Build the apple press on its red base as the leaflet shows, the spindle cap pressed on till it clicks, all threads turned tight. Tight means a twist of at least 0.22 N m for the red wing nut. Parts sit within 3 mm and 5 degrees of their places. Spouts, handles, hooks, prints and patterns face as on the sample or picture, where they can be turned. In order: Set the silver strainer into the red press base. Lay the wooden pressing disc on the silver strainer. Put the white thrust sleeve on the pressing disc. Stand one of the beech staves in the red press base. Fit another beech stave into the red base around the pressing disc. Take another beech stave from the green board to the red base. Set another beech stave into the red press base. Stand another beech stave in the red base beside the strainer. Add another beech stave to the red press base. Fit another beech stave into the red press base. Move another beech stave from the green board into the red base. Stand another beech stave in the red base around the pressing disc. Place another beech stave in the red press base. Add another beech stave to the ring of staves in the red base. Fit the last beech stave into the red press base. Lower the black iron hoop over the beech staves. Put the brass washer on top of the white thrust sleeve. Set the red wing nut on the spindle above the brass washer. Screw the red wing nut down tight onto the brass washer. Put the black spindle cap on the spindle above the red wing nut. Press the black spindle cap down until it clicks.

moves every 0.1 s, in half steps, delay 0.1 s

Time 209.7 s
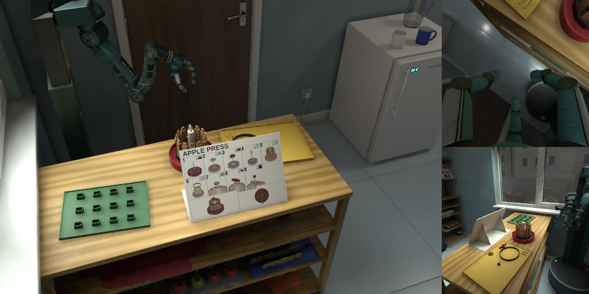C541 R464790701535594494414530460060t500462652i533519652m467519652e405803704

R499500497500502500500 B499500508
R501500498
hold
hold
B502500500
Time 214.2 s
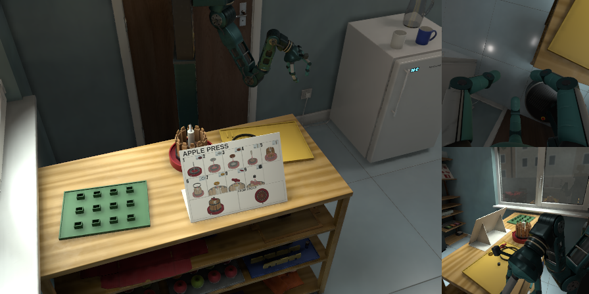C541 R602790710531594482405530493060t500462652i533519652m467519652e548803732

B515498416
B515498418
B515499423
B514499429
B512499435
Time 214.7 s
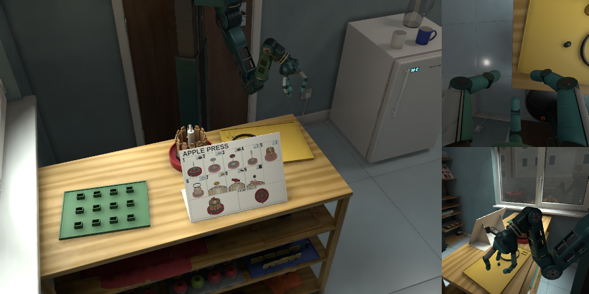C541 R591790679524594474407530520060t500462652i533519652m467519652e545803715

B510499443
B509499452
B507499463
R502500501 B504499475
R504500502 B502499487
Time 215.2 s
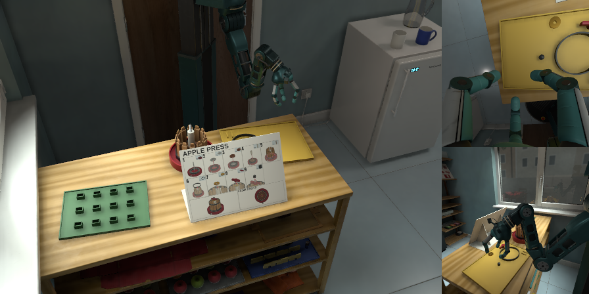C541 R580790662519594470412530537060t500462652i533519652m467519652e542803707

hold
hold
hold
hold
Rt500499500i501500500m499500500 B500500500
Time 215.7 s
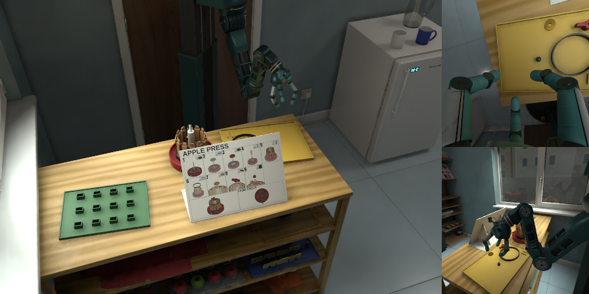C541 R579790661519594470412530538060t500462652i533519652m467519652e542803707

Rt500487502i511506502m489506502
Rt500464501i532518500m468519500
Rt500446492i550529491m450529491
Rt500447481i548528483m452528483
Ri532518484m469518484
Rt500485490
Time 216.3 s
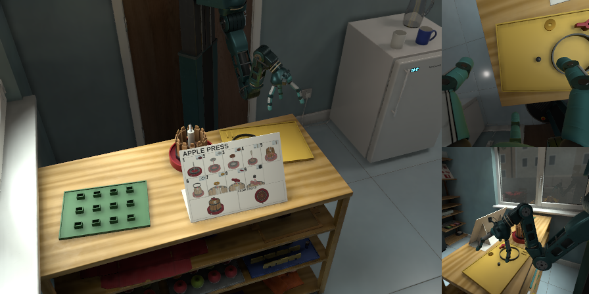C541 R579790661519594470412530538148t500401642i586549644m414549644e542803707

hold
hold
Rt500499498
R496502498t500508507i497498502m503498502
R486508493504504502500t500514511i491495505m509495506
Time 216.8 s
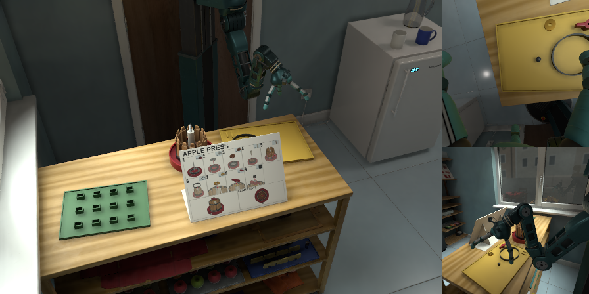C541 R579790661519594470412530538148t500392636i594555638m406554638e542803707

R470516485507510504500i489494507m511494508
R451528473511516505500t500511508i490495507m510494508
R436538463514522507500t500509505i491495507m509495507
R425542458516526508500t500502501i491495506m506497504
R422542456518526509500t500501500i495497503m506497503
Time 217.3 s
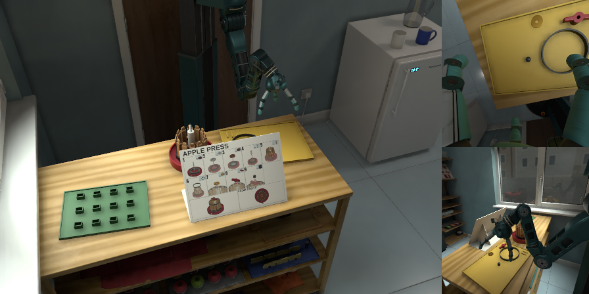C541 R568797655511597476417522551148t500411650i581547647m420546648e535804706

R420544455519526507500i496498502m504498502
R422548456520526505500t500502501
R423552457520526505500t500499499i501500500m500500501
R426556460518524505500t500501500i499499501m502499501
R431558467513522505500t500501501i500500501m501500500
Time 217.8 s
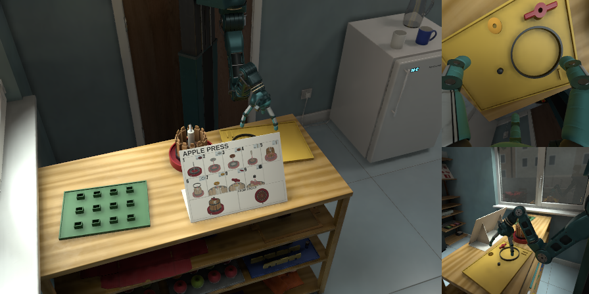C541 R548809644502600493430507571148t500411649i577544650m424544650e527803703

R441556475512518504500t500503502i498499501m504498502
R459546484i498499501
R478534491502506501500t500500501i499500500m499501499
R492520498500502500500t500499500m498501499
hold
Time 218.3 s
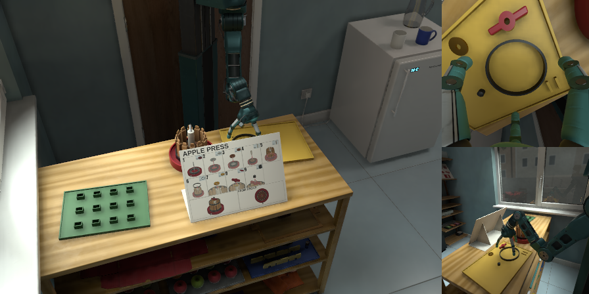C541 R536821639500600500439500579148t500413651i575543651m426543651e523805705

hold
R502500501
R501512498
R501526498
R500538500
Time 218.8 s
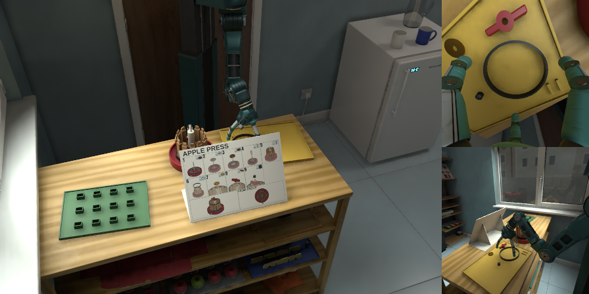C541 R536824639500600500438500579148t500412651i575543651m425544651e523805706

R502542501
R502538501
R500530500
R499518502
hold
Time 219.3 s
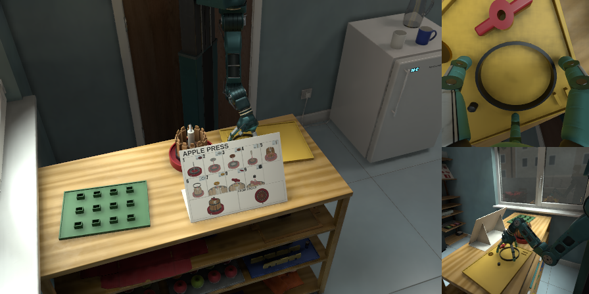C541 R536832639500600500438500579148t500412651i575543651m425544651e522808710

R500500500
hold
Rt500506502i499500501m502499502
Rt500508502i494497502m507496502
Ri491495501m510494501
Rt500502500i494496501m504497500
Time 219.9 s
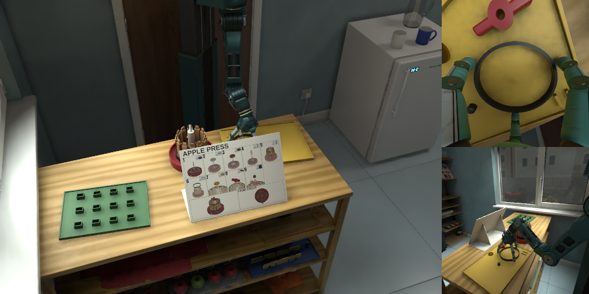C541 R536832639500600500438500579144t500419653i570540652m431540653e522808710

Rt500503500m499501500
Rt500503501i494497502m506497502
Rt500510503i484491504m516491504
Rt500517504i475486504m525486504
R500496500t500518504i474485504m525486504
R500480500
R496460498
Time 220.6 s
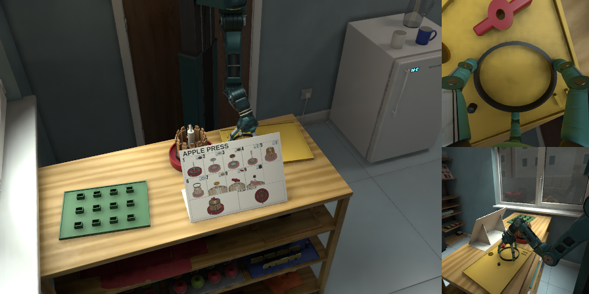C541 R536831639500600500438500579139t500421654i567539653m433539653e522807710

R484432492500502500500i475485504
R468414484i475485504
R447412471500506500500
R431420463502510501500
R427424458502514501500
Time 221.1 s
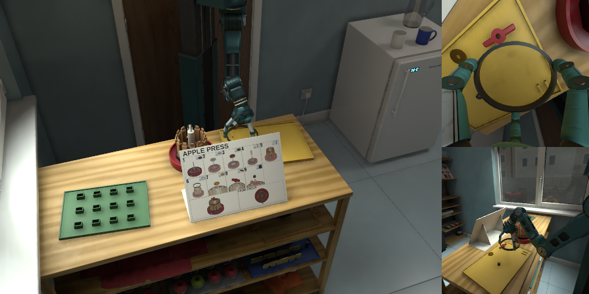C541 R527812634500600500442500581139t500421654i567539653m433539653e518799697

R429422455500514500500
R431420458500516500500
R432418461499518502500i476484504
R430418466499520502500i476484504
R423422470500520500500i476484504
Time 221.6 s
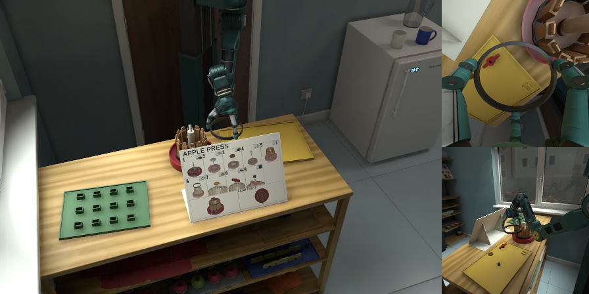C541 R509792623500600500454500589139t500421654i567539653m433539653e509784682

R412434478500518500500i476484504
R404452485499516502500i476484504
R396480492497514501500i476484504
R395506498497512501500i476484504
R407536502500508500500i476484504m523485504
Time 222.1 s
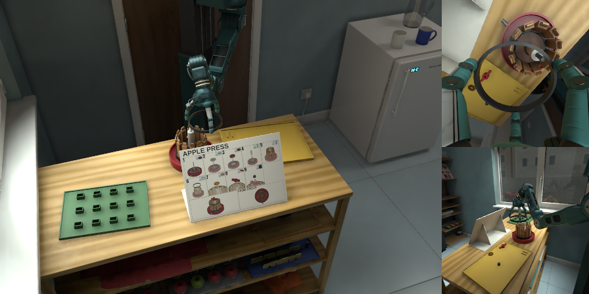C541 R482784619500600500468500595139t500421654i567539653m433539653e494773678

R425556502i476483504m523485504
R456560502499502502500i476483504m523485504
R481546502i476483504m523485504
R497524501i476483504m523485504
Ri476483504m523485504
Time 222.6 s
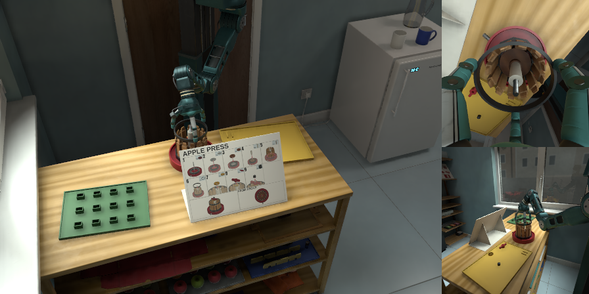C541 R473795619500600500469500595139t500421654i567539653m433539653e490778683

Ri476483503m523485503
Ri476483503m523485503
R500500500i476483504m523485504
R501506503501500498500i477483504m523485504
R501514503i477482504m523485504
R499516502i477482503m523485503
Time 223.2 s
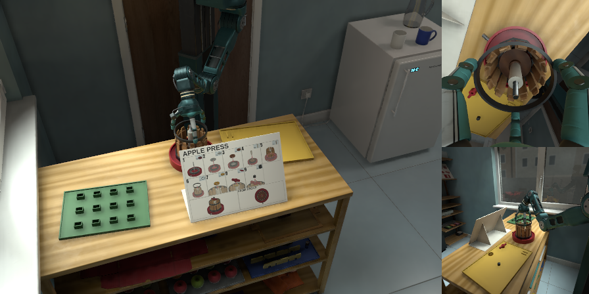C541 R473796620500600500469500595139t500421654i567539653m433539653e490779684

R499514502498500499500i477482503m523485503
R500512500i477482504m523485504
R500512500i477482504m523485504
R502512501i477482504m523485504
R501512503i477482503m523484503
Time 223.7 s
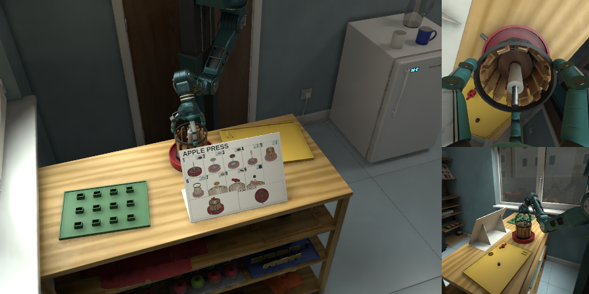C541 R473800619501600499469501595139t500421654i567539653m433539653e491781685

R500512500t501517503i477482503m523484503
R500510500t501517503i477482503m523484503
R500506500t501517503i477481504m523484504
Rt501517503i477481504m523484504
Rt501517503i477481503m523484503
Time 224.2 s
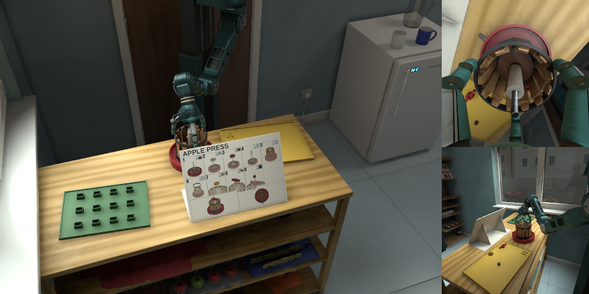C541 R473803620500600499469501595139t500421654i567539653m433539653e491782686

Rt501517503i477481503m523484503
R500504500t501513502i483486503m517488503
Rt500504501i494495502m506496502
Rt500499500i501500500m499500500
Rt500499500i501501500
Rt500499500i501501500m499501500
Rt500498501i501501501m498501501
Rt500496500i504502500m496502500
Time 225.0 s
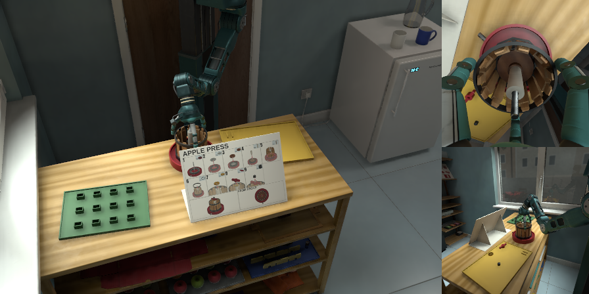C541 R473803619501600499469501595146t500418653i570541652m430541653e491782686

Rt500497499
Rm498501499
Rt500499499
R502498501
R502486501
R500474500
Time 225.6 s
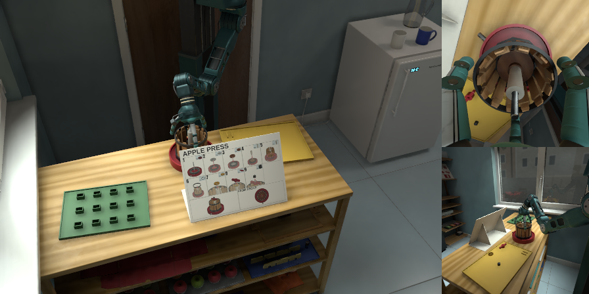C541 R473803620501600500469501595148t500415652i574542652m427542652e491782686

R498468499
R499472502
R499482502
R500492500
hold
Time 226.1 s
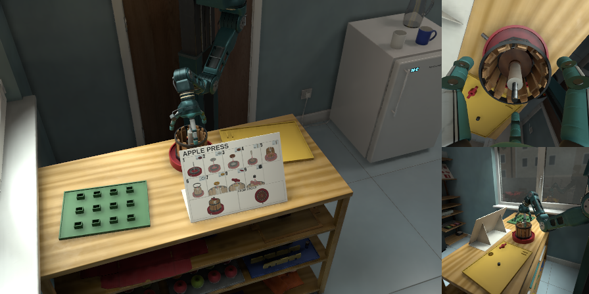C541 R473797620501600499469501595148t500415652i574542652m427542652e490779684

hold
hold
hold
Rt500501500
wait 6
R507480499500498500500t500506500i495497500m506497500
R515458497500496500500t500512500i490494500m511494500
R530432493500492500500t500512500i490494500m511494500
R545422491500488500500t500509500i490494500m511494500
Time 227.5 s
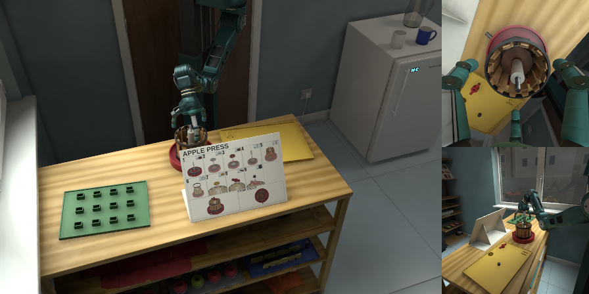C541 R476790619501600499467501594130t500427652i564537653m437537652e490775681

R568434485500480500500t500506500i490494500m511494500
R589462480502474501500t500504500i490494500m511494500
R601504482502472501500t500505500i490494500m511494500
R601538486500474500500t500507500i490494500m511494500
R599560494501474498500t500508500i490494500m511494500
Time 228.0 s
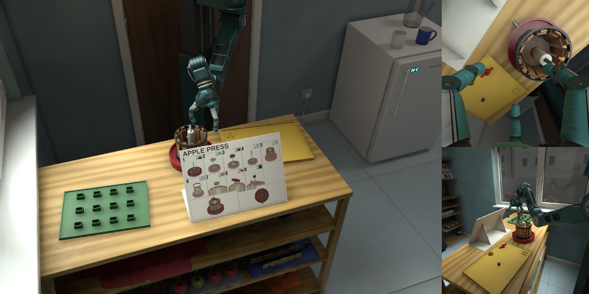C541 R498784615500600500448500585100t500436653i549528653m453527652e501773676

R597564500501474498500t500509500i490494500m511494497
R596564506500476500500t500509500i490494496m510494493
R597562509498476499500t500509500i490494491m510494488
R598558510500474500500t500509500i490494487m506497492
R599556508500470500500t500511495i496498493m504498493
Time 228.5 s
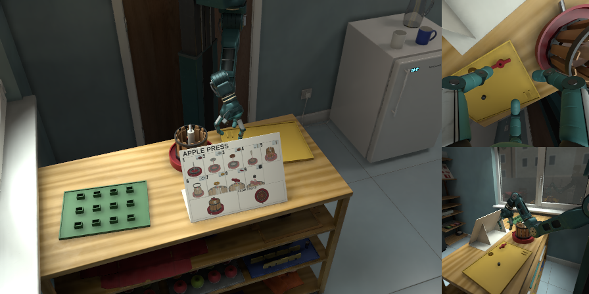C541 R523800617500600500430500571065t500451653i532519644m469518642e515783681

R602554507500468500500t500512491i496498494m503498495
R601552504501468498500t500511488i497498496
R601552500501468498500t500509491i498499498
R599554494498466499500t500506500i494497497m506497497
R590558485498466499500t500499500i500500499m500500499
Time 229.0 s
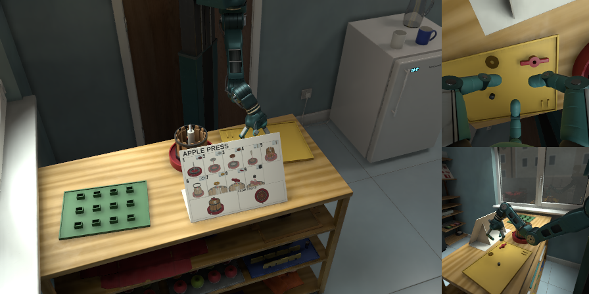C541 R549814617500600501412500548046t500468641i527516637m474515636e527787684

R575562480500470500500t500501496i501501500
R549556482500480500500t500500496i502501500m497502501
R523544489498490499500
R506524496t500500499
hold
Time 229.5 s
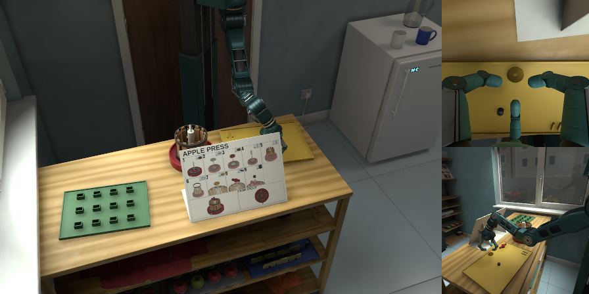C541 R560826614500600500406499534048t500467638i527516637m472516636e532785683

hold
R500500500
R500502500
R500514500
R500526500500498500500
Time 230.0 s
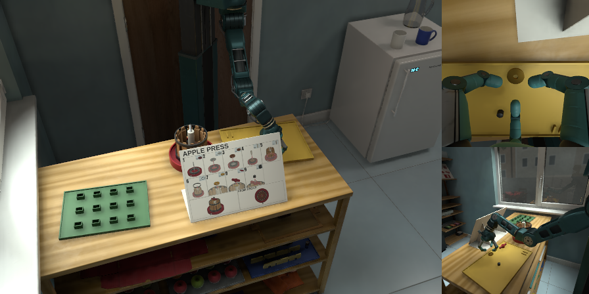C541 R560827614500600500406500534048t500468637i527516637m472516636e532785683

R500538500
R498542499
R498540499
R500532500
R500518500
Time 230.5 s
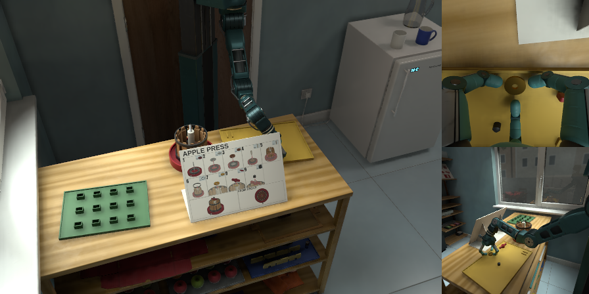C541 R560837614500600500406500533048t500468637i527516637m472516636e532787684

hold
hold
hold
Rt500504500i496498500m504498500
hold
Ri496498500m504498500
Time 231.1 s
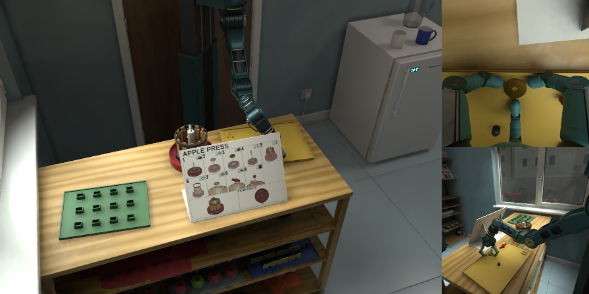C541 R560837614500600500406501533042t500471636i525514636m475515636e532787684

Rt500505500i496497500m504498500
Rt500505500i496498500m504498500
R499504502i496498500m504498500
Rt500503500i496497500m504498500
Rt500499499i499499499m501499499
Rt500501499i496498498m504498498
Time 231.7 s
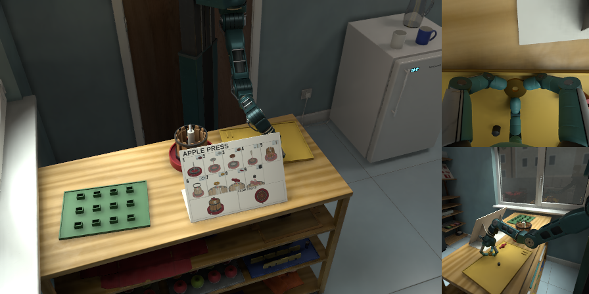C541 R560837614500600500406500533032t500475636i520512637m479512636e532787684

Rt500502498i496498497m504498497
R500498500t500502499
R500488500
R497476501500502500500t500501500m503498499
R490466502500504500500i498499499m502499499
R470456505500510500500
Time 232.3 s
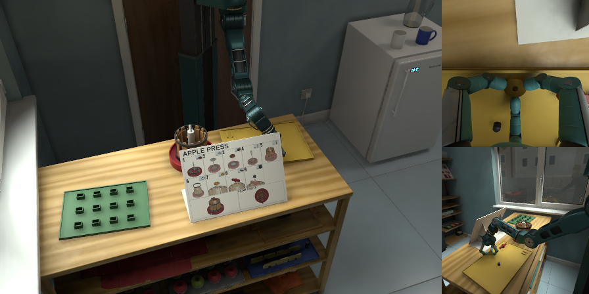C541 R559833614500600500406500534032t500475636i520511636m479512636e532787684

R444442508500522500500
R423434510500532500500
R411430511502536501500i498498499m502498499
R406432513502538501500m503498499
R406432513502540501500t500502499i497498498m503498498
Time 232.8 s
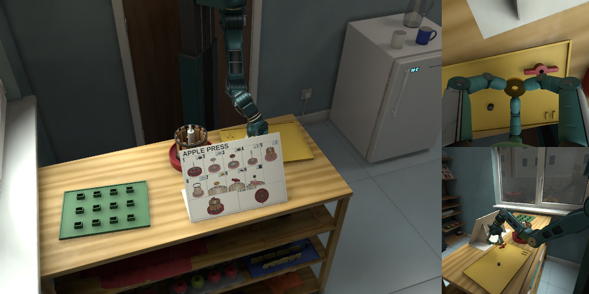C541 R541817616500600500418500558032t500475636i520511636m479512636e523789685

R404434512502540501500m503497498
R403432509500540500500
R402436508500540500500
R402438508502540501500i498498499m502498498
R400442507502540501500t500501499i499498499m502498499
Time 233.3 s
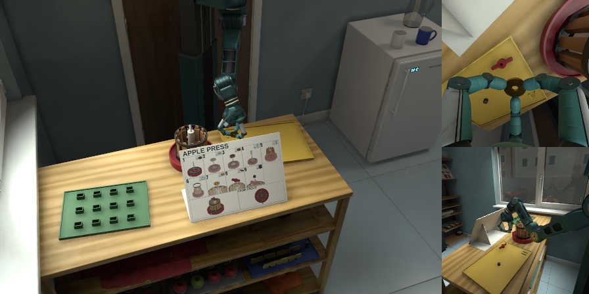C541 R516800619501600500444500583032t500475636i520511636m479512636e512786683

R396444506502538501500i499498499m502498499
R392452506501536503500i499498499m502498499
R391458503499534502500m502498499
R391466503500534500500m502498499
R392472501500532500500m502498499
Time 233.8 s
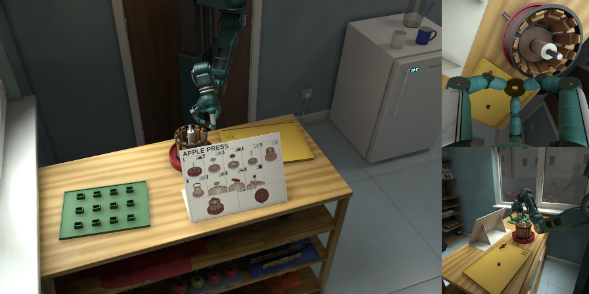C541 R488789620501600500473500596032t500475636i520511636m479512636e498778680

R410486501502524501500m502498499
R436500499499516502500i499498499m502498498
R465508498499508502500i499498499m501498498
R487506500i499498499m501498498
Ri499498499m501498499
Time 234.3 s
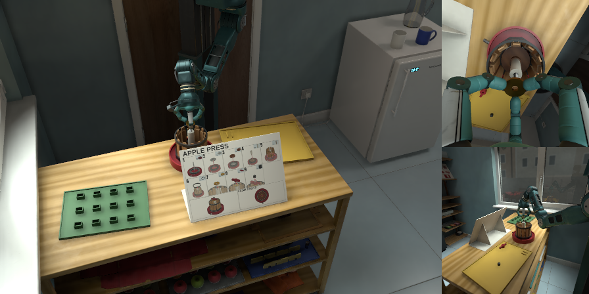C541 R473788619500600501486499599032t500475636i520511636m479512635e490775681

Ri499498499m501498499
Ri499498499m501498499
R502500501499500502500i499498499m501498499
R501504503497500501500i499498499m501498499
R503508504497500501500i499498499m501498499
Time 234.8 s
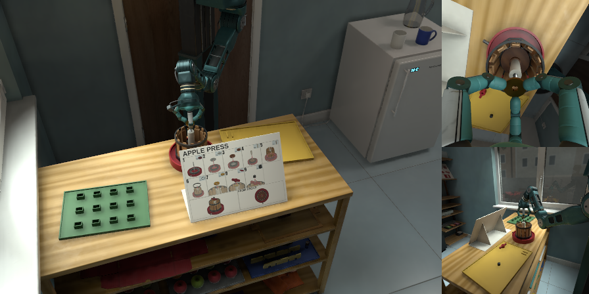C541 R473788620500600499486501599032t500475636i520511636m479512635e491776681

R501510503i499498499m501498499
R502512501i499498499m501498499
R500512500i499498499m501498499
R500510500i499498499m501498499
Ri499498499m501498499
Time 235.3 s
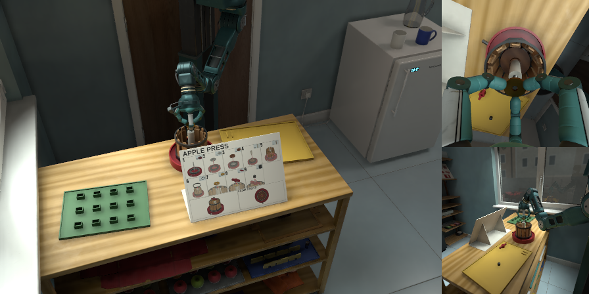C541 R473791620500600499486501599032t500475636i520511636m479512635e491778683

Ri499498499m501498499
Ri499498499m501498500
Ri499498499m501498500
R500506500i499498499m501498499
R500516500i499498499m501498499
